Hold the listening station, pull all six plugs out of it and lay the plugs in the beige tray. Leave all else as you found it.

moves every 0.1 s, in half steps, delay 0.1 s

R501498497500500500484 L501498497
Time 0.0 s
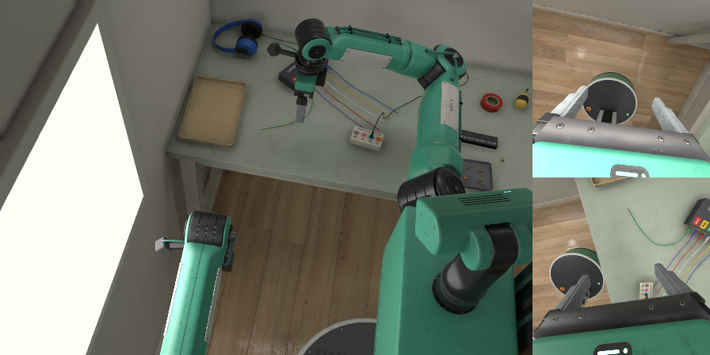C557 R532781490500600501518499598110e619760502 L480789372500600500519500598110e473744280

R504500507500508500500
R506506525500520500500
R510514553500538500500
R514520579500558500500
R517524597500570500500
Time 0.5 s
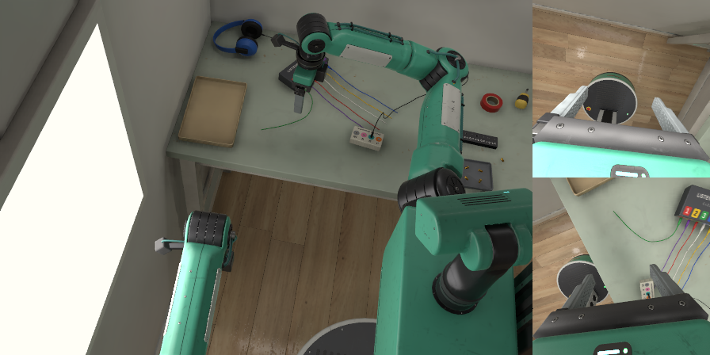C557 R533783499500600500539500592094e620761502 L480789372500600500519500598110e473744280

R519526601502574499500
R519528603502576499500
R517528604503578501500e496516499
R517526604503578501500e492506502
R518526605500576500500e489492504
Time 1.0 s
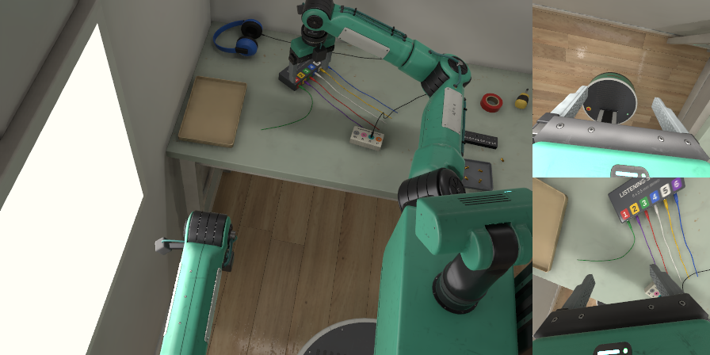C557 R538791528500600500590500543094e623766501 L480789372500600500519500598110e473744280

R518526605502576499500
R515524604503576501500
R517528604502576499500
R517526602502576499500
R514534588504570499500
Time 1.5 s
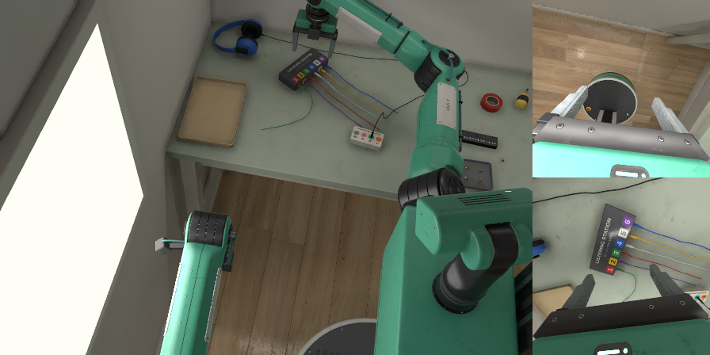C557 R543800558500600499596499471094e618762502 L480789372500600500519500598110e473744280

R512548567504562499500
R509550541503546501500
R503542518503530501500
R501526504503516501500
R499508498
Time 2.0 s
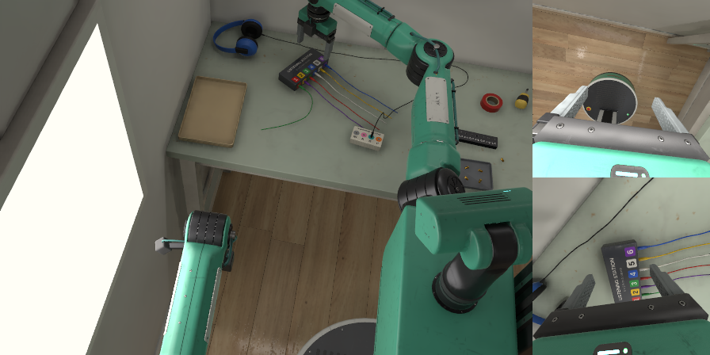C557 R545812571500600499574499432094e611756504 L480789372500600500519500598110e473744279

hold
hold
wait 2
R503496497
R503494495
R503494495
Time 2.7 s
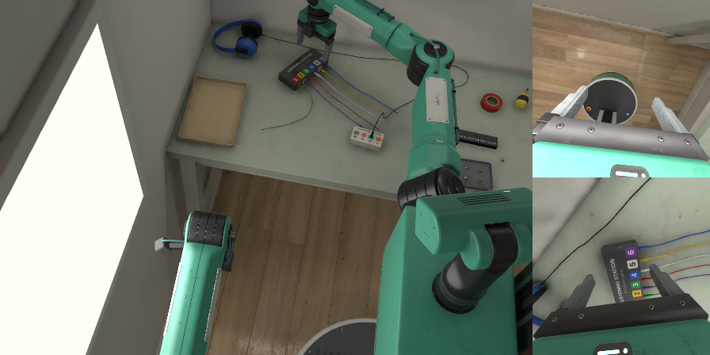C557 R545813571500600500573500432094e611757504 L480789372500600500519500598110e473744279

R503494495
hold
hold
R504512499
R506526498
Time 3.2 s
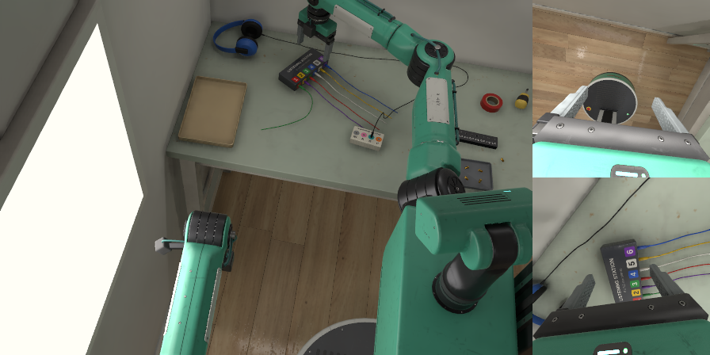C557 R545813571500600500573500432094e612757504 L480789372500600500519500598110e473744279

R506536498500498500500
R506538498
R503532497
R503524497
R503512497
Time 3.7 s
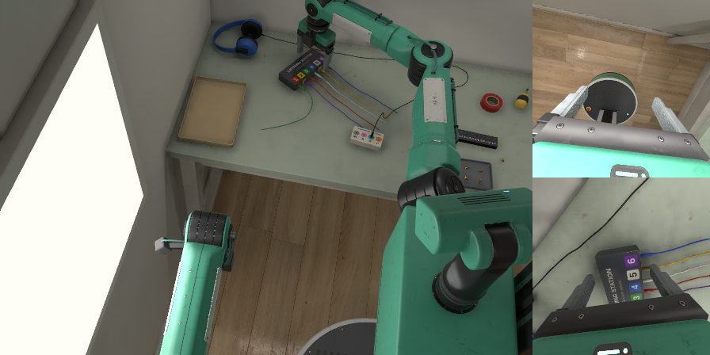C557 R546823571500600500574500432094e611757504 L480789372500600500519500598110e473744280

hold
hold
hold
R501496497500500500460 L501498497500500500460
R501496497500500500460 L501498497500500500460
R501496497500500500460 L502498499500500500460
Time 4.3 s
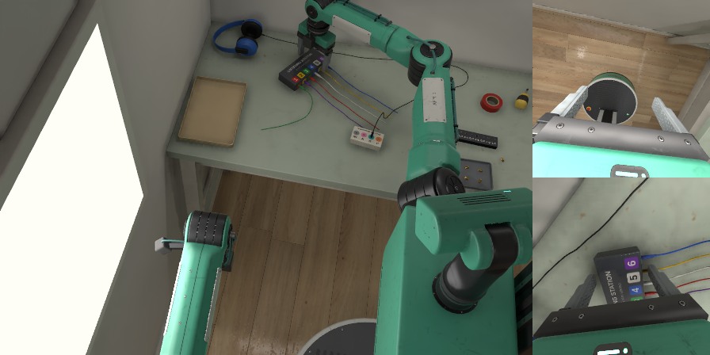C557 R546824571500600500574500432077e611757504 L480789372500600499519501598100e473744279

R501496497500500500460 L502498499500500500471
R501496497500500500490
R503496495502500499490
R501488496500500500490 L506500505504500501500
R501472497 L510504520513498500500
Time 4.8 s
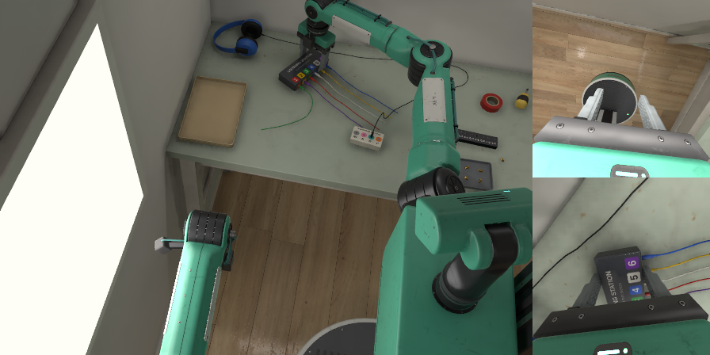C557 R546824571500600500574500432070e611757504 L480789372500600500519500598060e473744280

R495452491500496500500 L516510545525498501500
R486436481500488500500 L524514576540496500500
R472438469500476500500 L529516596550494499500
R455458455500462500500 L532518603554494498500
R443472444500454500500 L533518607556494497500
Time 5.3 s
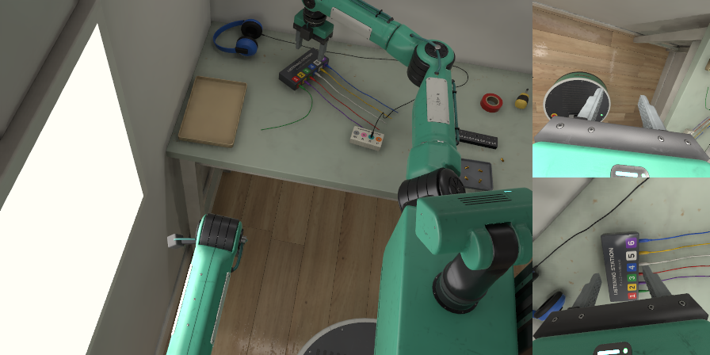C557 R541811566500600500582500443065e612757504 L486792391500595532515468594060e472753282

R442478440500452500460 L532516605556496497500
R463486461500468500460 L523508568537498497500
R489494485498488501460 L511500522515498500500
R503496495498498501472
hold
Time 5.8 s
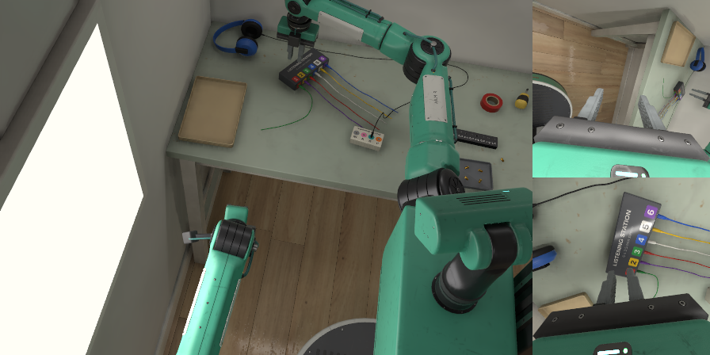C557 R531808557501600500595499469008e609754504 L491795409500580560512441580060e473767286

hold
R504498499500502500540
R513502509500510500540
R528506523500524500540
R548514542500542500540
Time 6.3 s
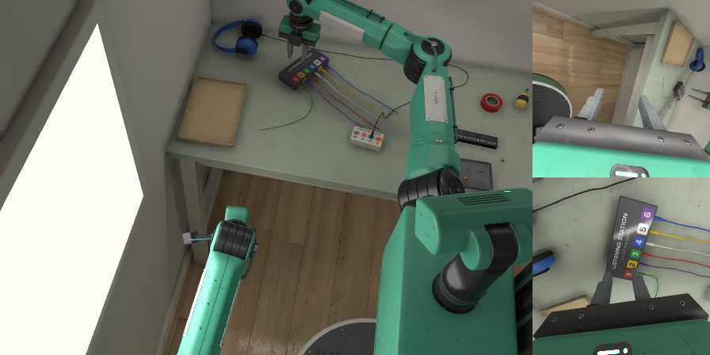C557 R533809559501600500593499463043e609754504 L491795409500580560512440579060e473767286

R560518553501554502540
R553516544501546502523
R536508529502530499500
R517502514502516499500
hold
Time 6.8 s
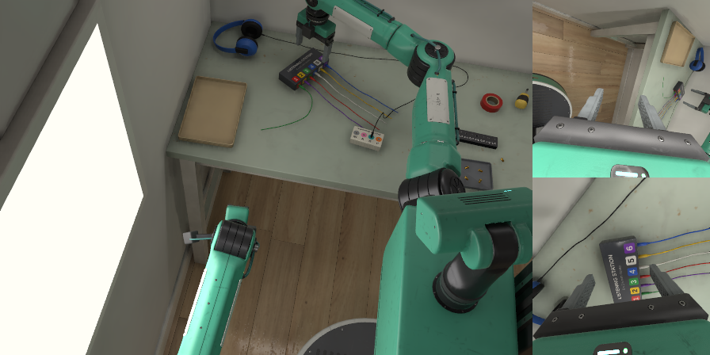C557 R545813570500600500573500432094e612757504 L492795409500580560512440579060e473767286

hold
hold
R503510495
R505526494
R505536494
R503536497
